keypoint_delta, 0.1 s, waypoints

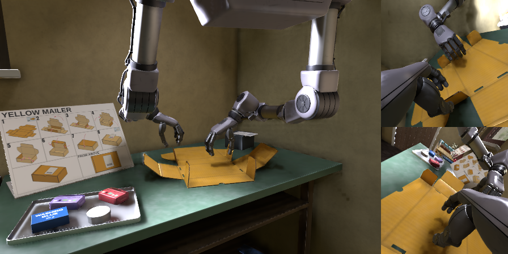R 114 269 962, -4 100 0, -98 -4 -19, 60, tips 15 10 125, 24 84 126, 5 87 125, -14 87 122, -36 83 111. L -83 242 1031, 12 99 7, -96 13 -24, 36, tips 15 -22 124, 23 -72 126, 5 -73 125, -13 -74 122, -33 -72 110. Base. Camera 1109, 0 17 99, 100 3 0

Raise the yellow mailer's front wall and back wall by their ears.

R488525486498502500490498496t499497500i500502500r500500500l500501500 L500498499505499504495501500t500496499i500503500m500503500r500503500l500500500 B499500500
